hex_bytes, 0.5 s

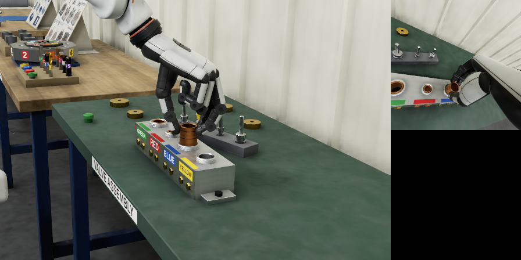R -3 319 1013, 2 100 0, 100 -2 0, 27, tips 20 40 177, 33 89 178, 9 89 177, -14 61 80, -31 60 72. Base. Camera 1275, 1 31 95, 100 -3 0

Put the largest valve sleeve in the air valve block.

8057FD899800800800E8B800800800800800800800800800800800800800800800800800800
